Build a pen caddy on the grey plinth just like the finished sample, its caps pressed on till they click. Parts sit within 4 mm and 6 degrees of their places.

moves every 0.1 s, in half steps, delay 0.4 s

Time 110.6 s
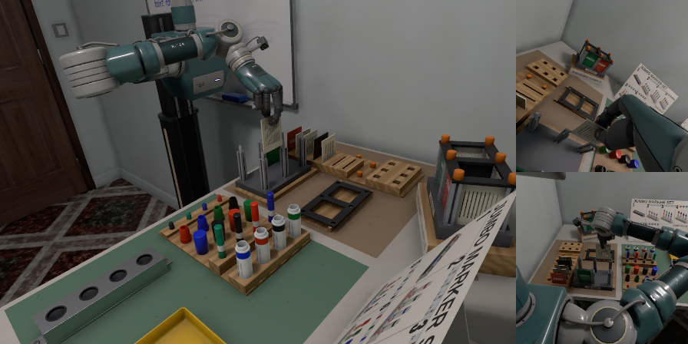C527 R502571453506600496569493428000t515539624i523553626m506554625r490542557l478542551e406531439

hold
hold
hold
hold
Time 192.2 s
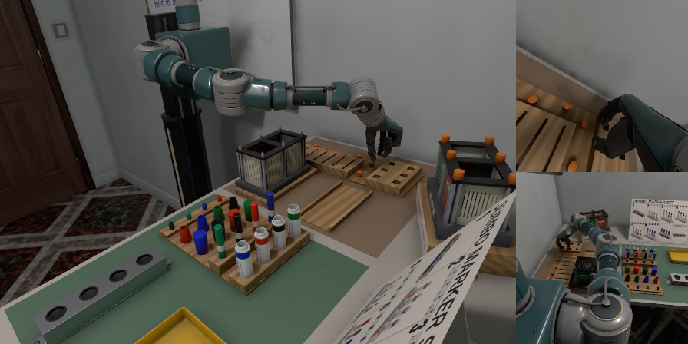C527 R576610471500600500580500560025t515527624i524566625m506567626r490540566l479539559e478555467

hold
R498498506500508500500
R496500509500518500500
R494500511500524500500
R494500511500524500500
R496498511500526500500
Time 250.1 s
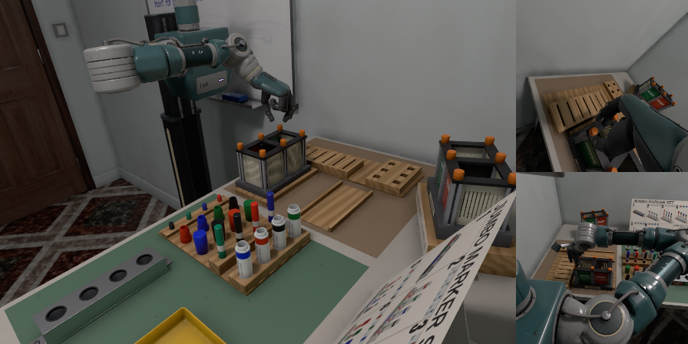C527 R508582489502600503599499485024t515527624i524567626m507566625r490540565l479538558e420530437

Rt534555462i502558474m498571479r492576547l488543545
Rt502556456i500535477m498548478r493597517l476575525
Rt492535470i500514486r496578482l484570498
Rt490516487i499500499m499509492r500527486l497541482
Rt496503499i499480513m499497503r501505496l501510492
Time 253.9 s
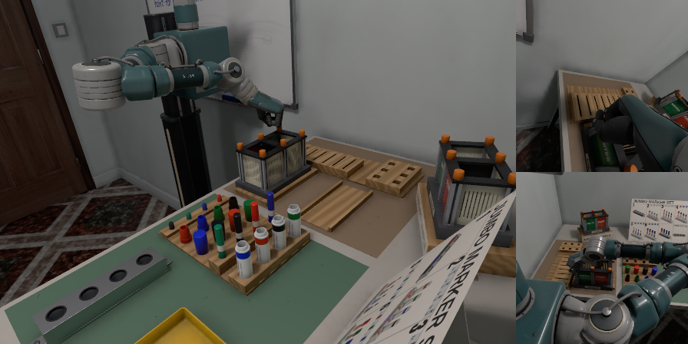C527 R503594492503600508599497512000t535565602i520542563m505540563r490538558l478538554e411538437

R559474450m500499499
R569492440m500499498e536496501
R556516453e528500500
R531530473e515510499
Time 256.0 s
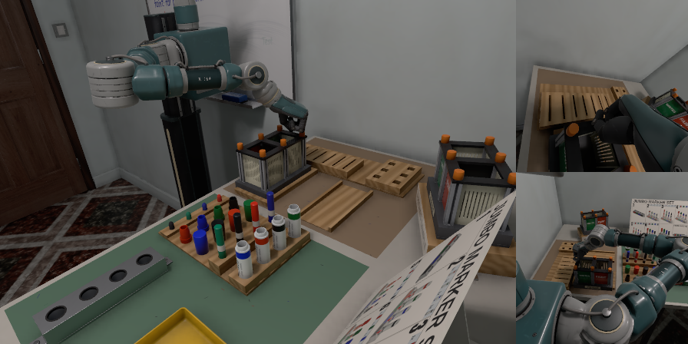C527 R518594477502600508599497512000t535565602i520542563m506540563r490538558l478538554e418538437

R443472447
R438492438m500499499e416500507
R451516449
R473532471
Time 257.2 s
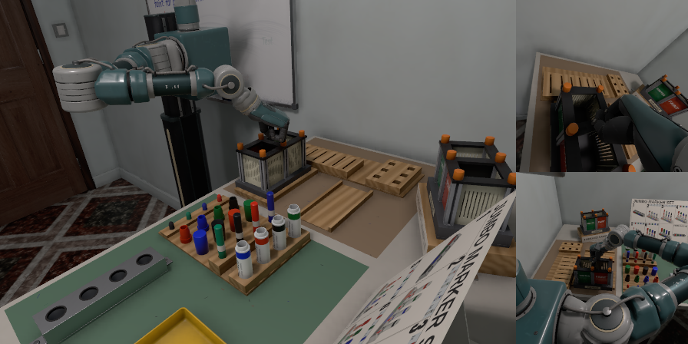C527 R503594462500600509599499512000t535565602i520542563m506540564r490538558l478538554e400538438

R497520503
R497526503m499500501
R495528502
R495528502
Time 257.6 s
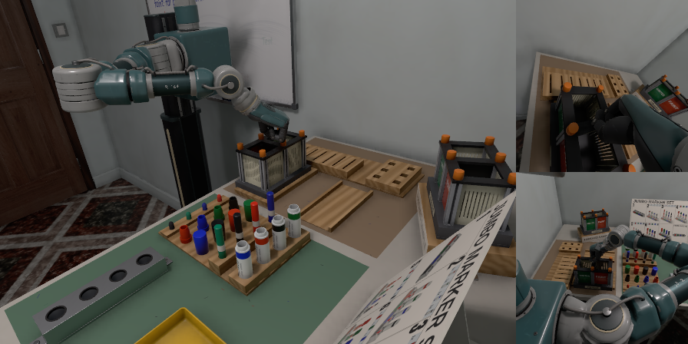C527 R503594462500600509599499512000t535565602i520542563m506540563r490538558l478538554e400538438

Rm500501502
R494528504
hold
hold
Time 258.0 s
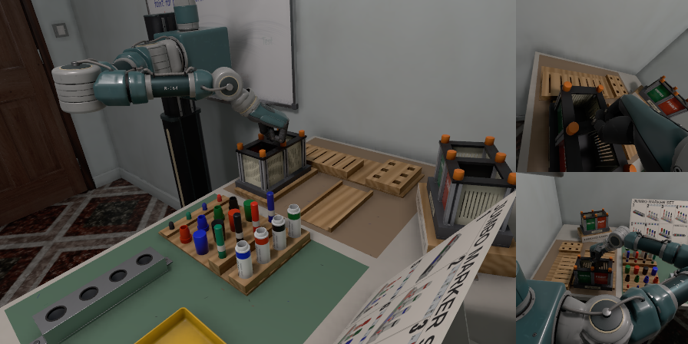C527 R503594462502600508599497512000t535565602i520542563m505540563r490538558l478538554e399539438

R494504504m501501502
R493480508m501501503
R481464523
R463458542m500501500
R443472562m500500498e453486512
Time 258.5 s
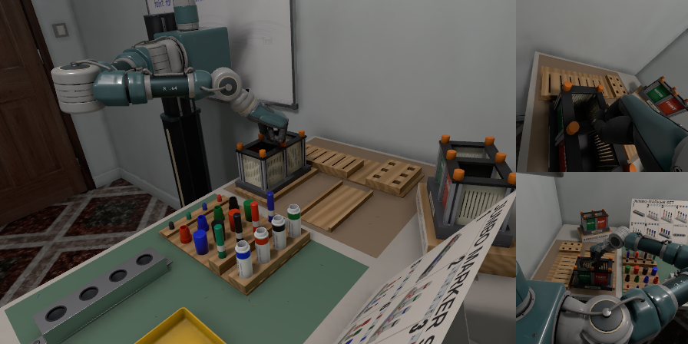C527 R503594462502600508599497512000t535565602i520542563m505540563r490538558l478538554e399539438

R436492568m500499498
R452516555
R472532534
R488536515
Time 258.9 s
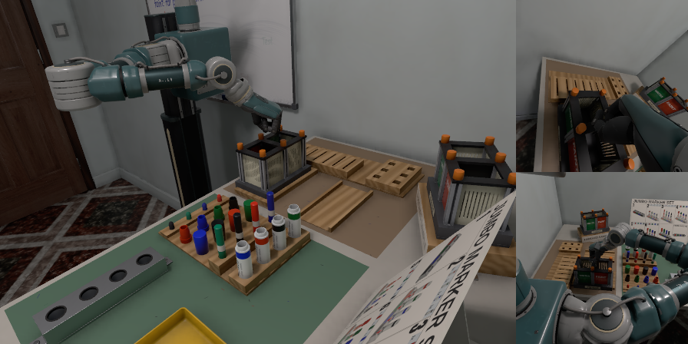C527 R498588467499600509599500512000t535565602i520542563m506541565r490538558l478538554e396537439

R495528507
R499516504
hold
hold
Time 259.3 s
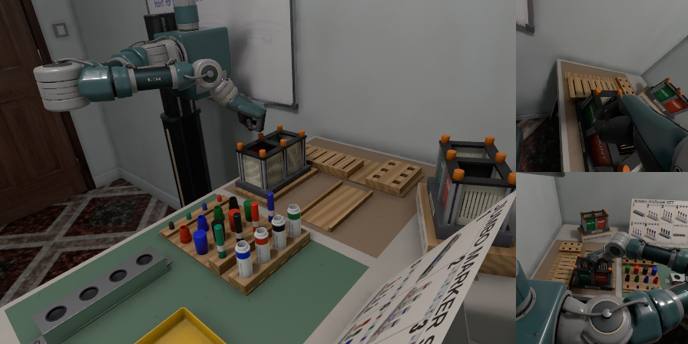C527 R489591477499600509599500511000t535565602i520542563m506540564r490538558l478538554e388537441

R499514502
R497520501
R495524502
R495528502m499501502
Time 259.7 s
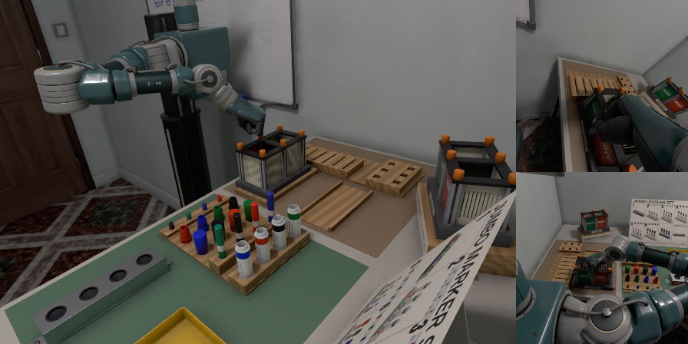C527 R488594477500600509599499512000t535565602i520542563m506540563r490538558l478538554e388539441

R495528502
R495528502
Rm500502502
hold
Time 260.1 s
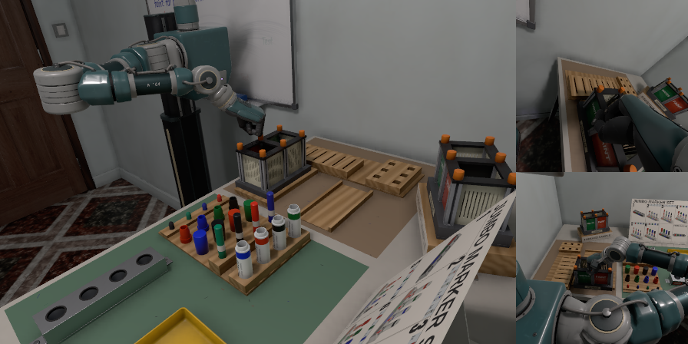C527 R489594477502600508599498512000t535565602i520542563m506539563r490538558l478538554e387539441

R497524503m500502503
R497504503
R494482500m501501503
R480464484
R464456465m500499500
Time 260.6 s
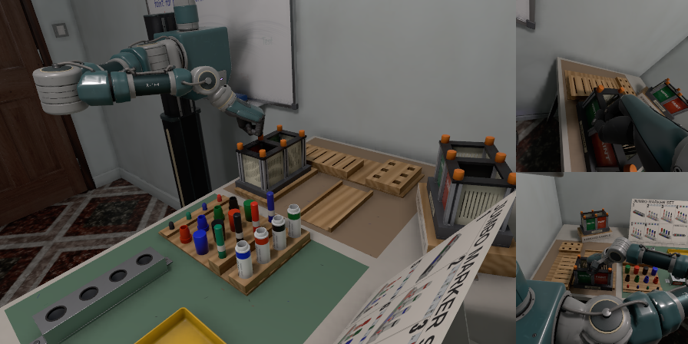C527 R488594476503600507599497512000t535565602i520542563m505540563r490538558l478538554e387539441

R445472447m500499498
R438492436
R451516449
R473530471
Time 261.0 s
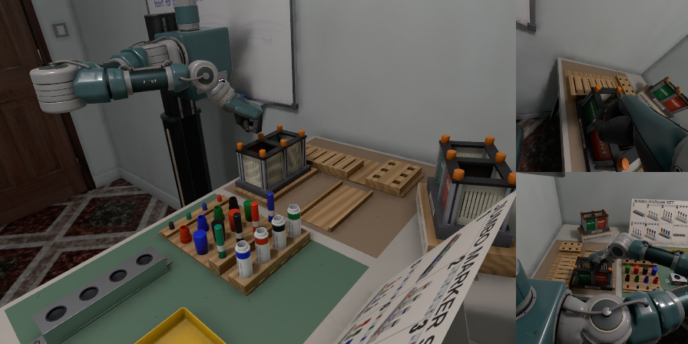C527 R486590474499600509599500512000t535565602i520542563m506541566r490538558l478538554e385538442

R491536490
R496528499
R499516504
hold
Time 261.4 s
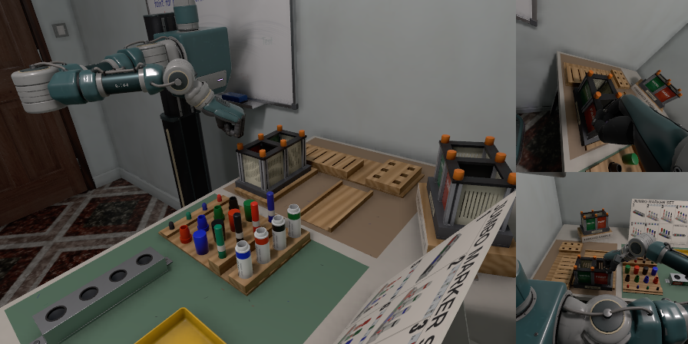C527 R475589463499600509599499512000t535565602i520542563m506540564r490538558l478538554e371540449

R499506504499500502500
hold
hold
R499512504
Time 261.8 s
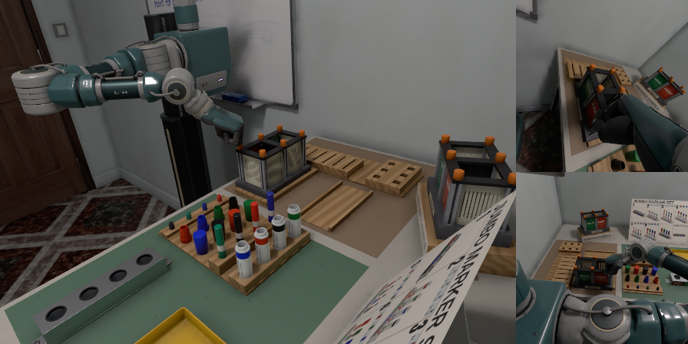C527 R474593462500600509599499512000t535565602i520542563m506540564r490538558l478538554e369541449

R497520503
R495526502
R495528502
R495528502
Rm499501502
hold
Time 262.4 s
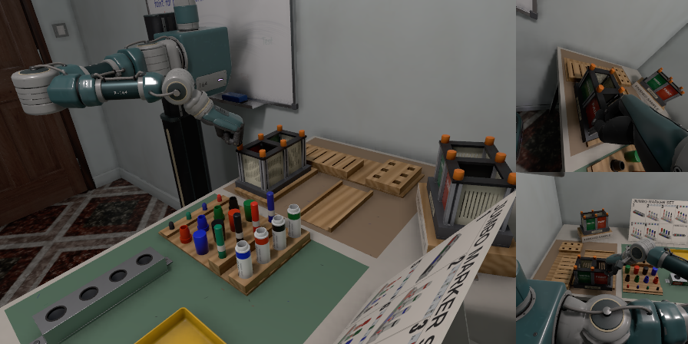C527 R474594462500600508599499512000t535565602i520542563m506540563r490538558l478538554e369541450

hold
R496528505m500501502
R496516505
R496492505m501501502
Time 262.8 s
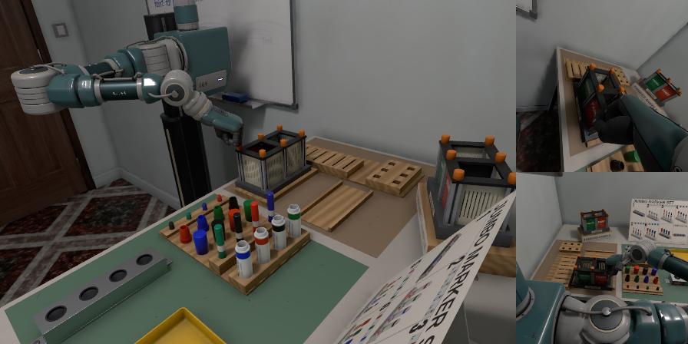C527 R474594461502600507599497512000t535565602i520542563m505540563r490538558l478538554e368541450

R509472493m501501502
R533460476e533484480
R554466458m500500499e554482471
R569484442e566486465
R563504445m500499499e560494471
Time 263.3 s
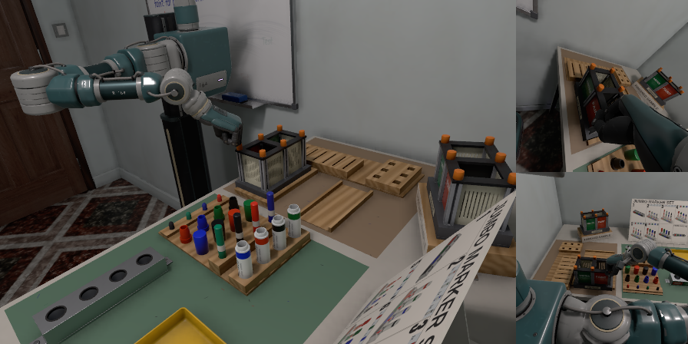C527 R473594461500600508599499512000t535565602i520542563m505541565r490538558l478538554e368541450

R544522463
R521532484
R505532498
R499522502
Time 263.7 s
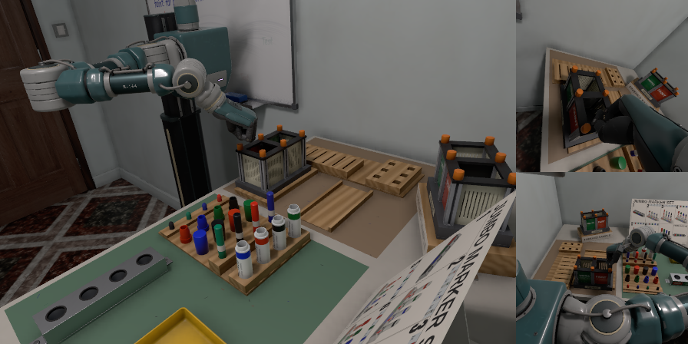C527 R485588451499600509599500512000t535565602i520542563m506541564r490538558l478538554e378538444

hold
hold
hold
Rm500501500
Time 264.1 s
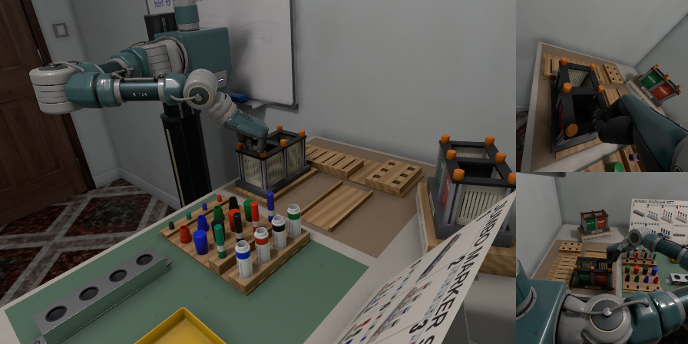C527 R489593448499600509599500512000t535565602i520542563m506540564r490538558l478538554e385539442

hold
R497514503
R497520503
R494526504
R494528504
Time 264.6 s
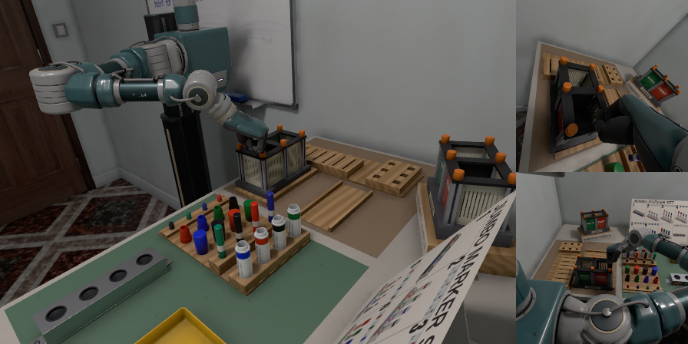C527 R489594447500600508599499512000t535565602i520542563m506540564r490538558l478538554e385539442

R492528504
Rm499501502
hold
R494528504
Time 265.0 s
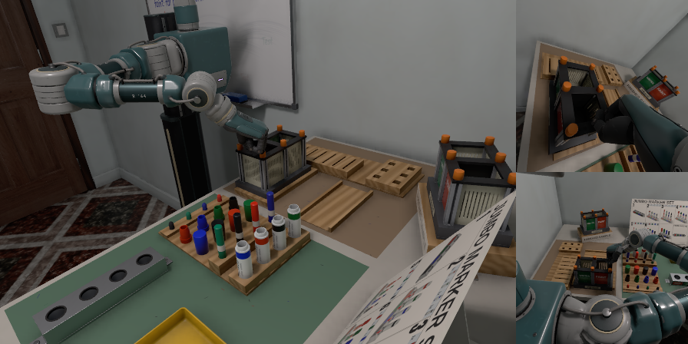C527 R490594447501600508599498512000t535565602i520542563m506540563r490538558l478538554e384539442

R494524504
R494502504
R494474504m501500502
R490442503
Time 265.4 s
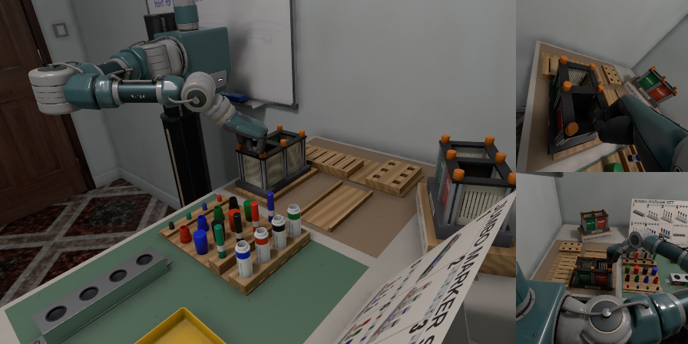C527 R489594447502600507599497512000t535565602i520542563m505540563r490538558l478538554e384540442

R483416504497500501500m501500500
R464414504496500500500m500500499
R448424502494500500500
R437432498491500501500
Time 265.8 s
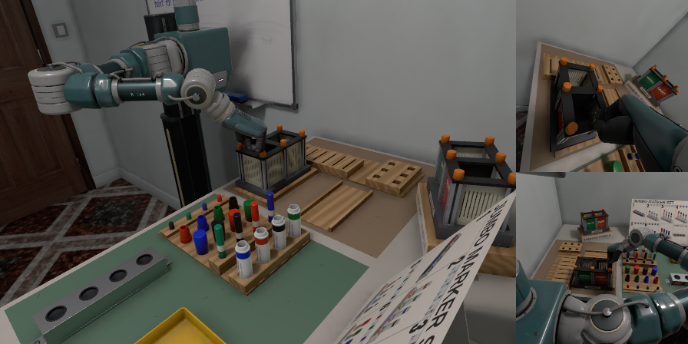C527 R489591447499600509599500512000t535565602i520542563m505541565r490538558l478538554e384539442

R437436498491500501500
R447446499494500500500
R461460501496500500500
R478478500
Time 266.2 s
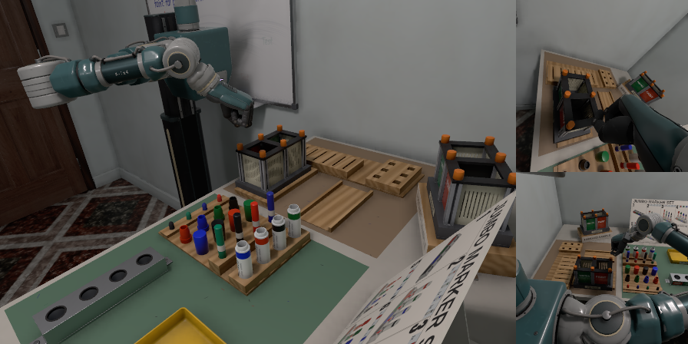C527 R480575447500600505599499512000t535565602i520542563m505540564r490538558l478538554e378537445

R493492502497500501500
hold
hold
Ri500500501
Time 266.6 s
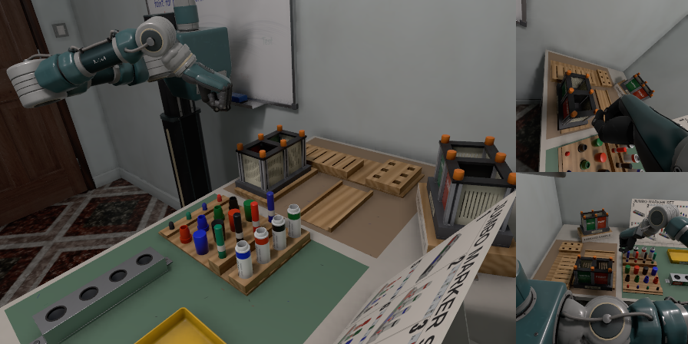C527 R470564446500600500599500511000t535565602i520542563m505540564r490538558l478538554e369536450

Rt499494506i500495513m500499504r500499501
Rt496474519i500500540m500499521r500495511l501498504
Rt490450523i502529558m499526552r499509546l501498528
Rt485438514i505564546m499559554r497547561l498521550
Rt486449502i503559519m499557534r498565547l491559544
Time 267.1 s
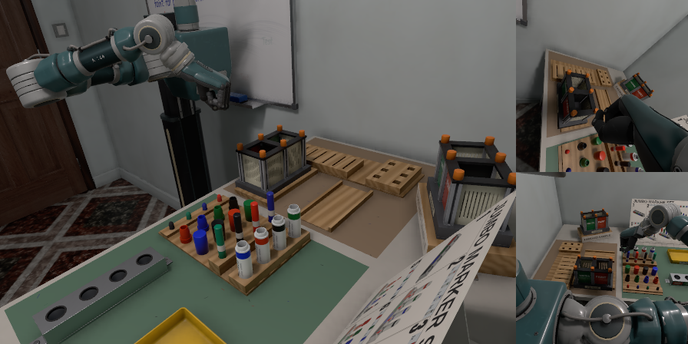C527 R470564446500600500599500511000t535565602i520542563m505540564r490538558l478538554e368536450

Rt489471497i498533500m500536508r499558516l492562519
Rt494488497i497513497m500518500l497544496
Rr500512497l501516495
Rl502505497
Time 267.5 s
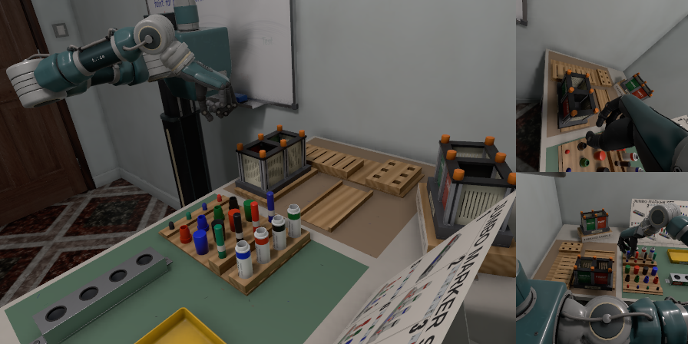C527 R470564446500600500599500512034t526517627i523570626m505564618r489547607l478536586e368536450

Rl500503498
hold
hold
hold
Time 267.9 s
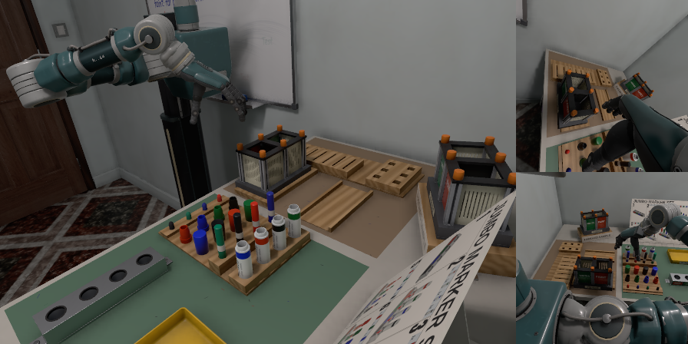C527 R470564446500600500599500512096t515488623i521605625m504605626r488605622l472602604e368536450

hold
hold
hold
hold
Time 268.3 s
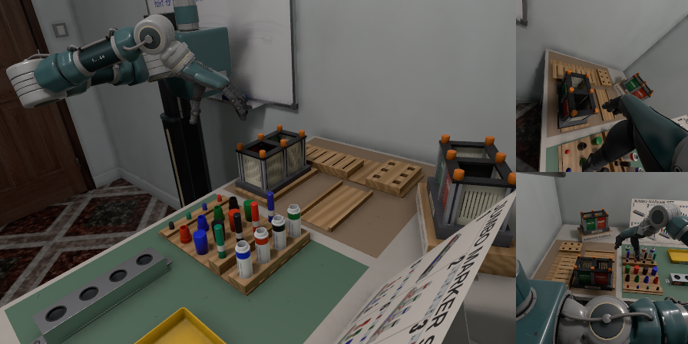C527 R470564446500600500599500512096t515488623i521604625m504606626r488606621l472604602e368536450

hold
hold
hold
hold
